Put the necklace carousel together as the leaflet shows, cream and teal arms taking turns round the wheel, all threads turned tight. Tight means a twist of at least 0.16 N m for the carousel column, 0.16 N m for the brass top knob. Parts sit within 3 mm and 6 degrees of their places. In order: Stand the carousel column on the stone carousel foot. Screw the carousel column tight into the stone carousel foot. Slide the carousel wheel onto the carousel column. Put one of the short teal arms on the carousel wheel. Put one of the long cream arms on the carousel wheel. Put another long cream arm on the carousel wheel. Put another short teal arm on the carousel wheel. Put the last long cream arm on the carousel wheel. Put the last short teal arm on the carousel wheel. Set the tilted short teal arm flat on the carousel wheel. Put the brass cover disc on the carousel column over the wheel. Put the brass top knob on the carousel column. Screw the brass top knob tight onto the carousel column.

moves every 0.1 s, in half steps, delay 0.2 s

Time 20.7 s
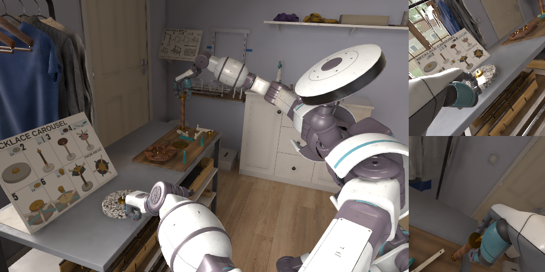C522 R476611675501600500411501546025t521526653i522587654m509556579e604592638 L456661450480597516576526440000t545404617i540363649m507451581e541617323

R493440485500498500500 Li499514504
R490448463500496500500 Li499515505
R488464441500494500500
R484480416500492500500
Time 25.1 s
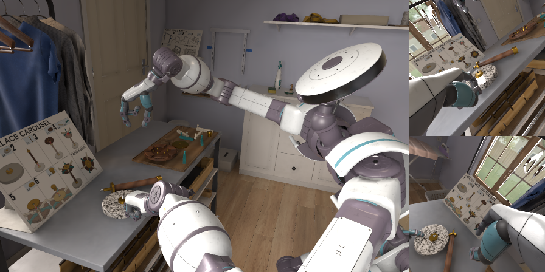C522 R445596511500600500400500492021t521529653i522587655m509554593e531584602 L456661450480597516576526440000t545404617i540364650m507451581e540617323

R487520494495514497500t500492500i499508500
R480534489491524493500t500490500i499510500
R475542486489530494500t500491500i499508500
R473546484486534492500i500505500
R473548486487536494500
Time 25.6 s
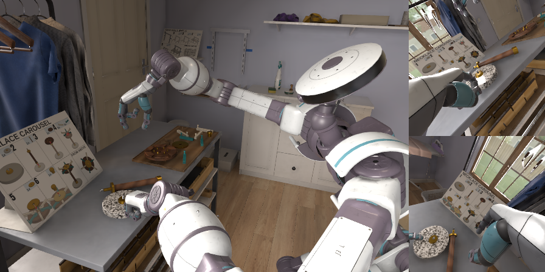C522 R443600510503600496400503503034t521521653i521596655m509554593e529587599 L456661450480597516576525440000t545404617i540364650m507451581e540617323

R473548486485538494500
R473548486485538496500e485516482
R473546486485536496500
R475548486486536498500 Li499513503
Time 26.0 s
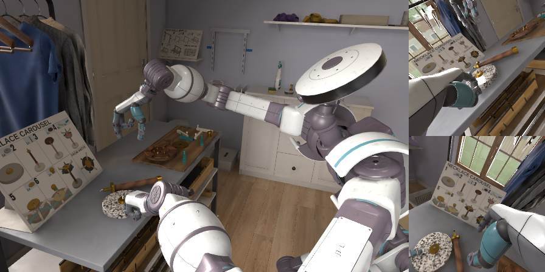C522 R438609506504599484404509528039t521517653i521599655m509554593e525591595 L456661450480597516576525440000t545404617i540364650m507451581e540616323

R475550486484536499500
R475548486484538501500
R475548486486536500500
R477548484486536500500e487524482 Li498514504
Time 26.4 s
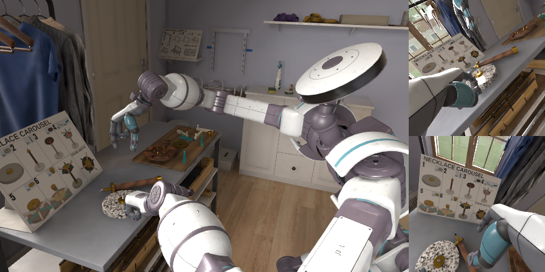C522 R433618503500596473415514550039t521517653i521599655m509554593e522596592 L456661450481597516576525440000t545404617i540364649m507451581e540616323

R477548486486536502500 Li498515505
R479548485487538504500
R479548485487538504500
R479548483487536504500 Li499514505
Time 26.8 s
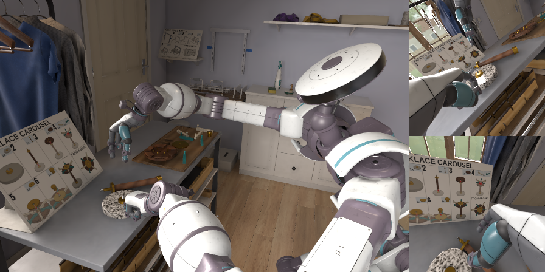C522 R428627500491593464430519569039t521517653i521599655m509554593e520602589 L456661450481597516576525440000t545404617i540364649m507451581e540617323

R479554485487534504500
R482560487489530506500e493532483
R486560492492520503500e498528490
R493552497498510502500e501522496
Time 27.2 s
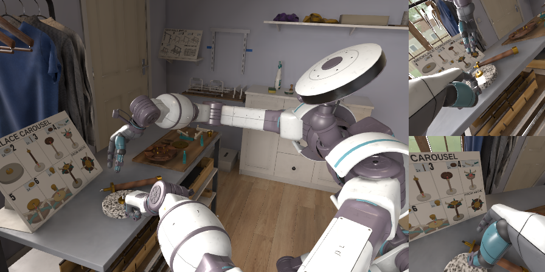C522 R424637496478589459449525582039t521517653i521599655m509554593e518609584 L456661450480597516576525440000t545404617i540364650m507451581e540617323

R498534498
R498516500500500500500
hold
hold
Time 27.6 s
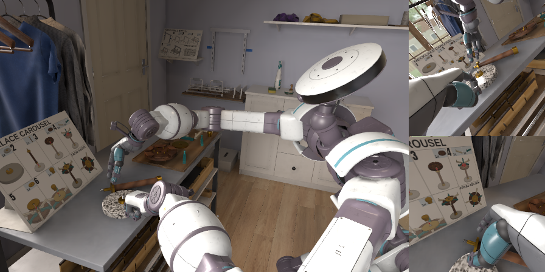C522 R423646496474588459454526585039t521517653i521599655m509554593e518613584 L456661450480597516576526440000t545404617i540364650m507451581e541617323

Li498513504
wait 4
R498522500
R498538500 Li499513503
R496546501
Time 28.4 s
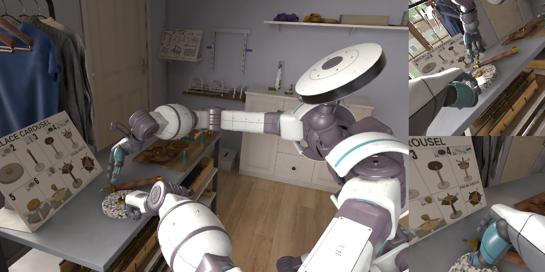C522 R423646496474587459454526585039t521517653i521599655m509554593e518613584 L456661450480597516576526440000t545404617i540364650m507451581e540617323

R496538501
R498534500 Li499514504
R498530500e502508502 Li499515504
R498520500e500500500
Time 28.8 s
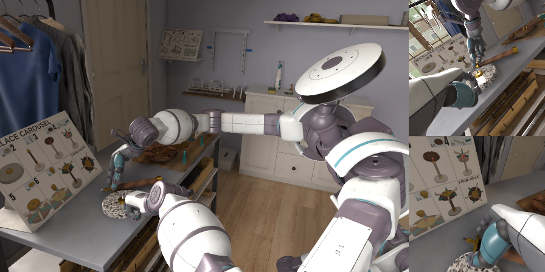C522 R423654496474588459454526585039t521517653i521599655m509554593e519617584 L456661450481597516576525440000t545404617i540364649m507451581e540617323

Li499515505
L502522498i498516505
Rt501504500i500498500 Li498515505
Rt501507500i500495500 Li498514505
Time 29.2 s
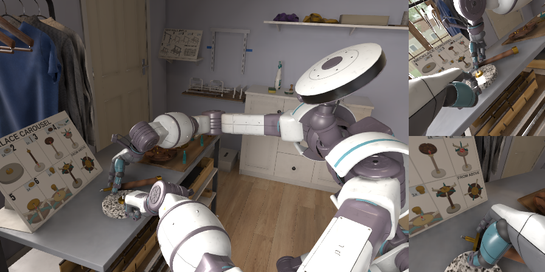C522 R423657496474588459454526585039t521517653i522599655m509554593e520617585 L456661450481597516576525440000t545404617i540364649m507451581e540616324

R498504498500502500500t500506500i500491500
Rt499505500i500494500 Li499514505
Rt500504500i501495500
Rt500504500i501496500
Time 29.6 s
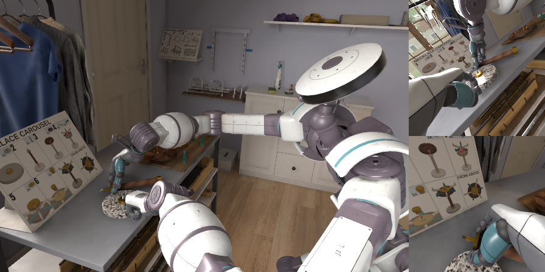C522 R423657496474587459454526585030t521523653i522592655m509554593e519618584 L456661450480597516576525440000t545404617i540364650m507451581e540617323

Rt500505500i500499500
Rt500506500 Li499514504
Rt500506499i500494499m500500499
R496504501t501514497i502486497m500500496
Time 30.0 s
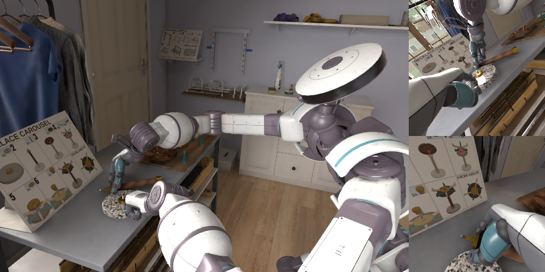C522 R423657496474587459454526585028t521524654i522591655m509554593e519618584 L456661450480597516576526440000t545404617i540364650m507451581e541617323

Rt501522495i503478495
Rt501524494i503477494m500500496
Rt501525494m500500496
Ri503478495m500500496
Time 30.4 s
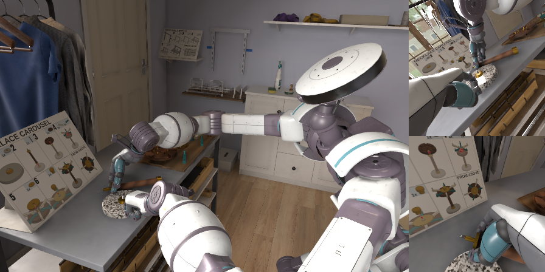C522 R423657496474587459455526585025t522526653i522588654m509554589e519618584 L456661450480597516576526440000t545404617i540364650m507451581e540617323

Rm500500496
Rt502524494m500500496
Li499514504
Rm500500496
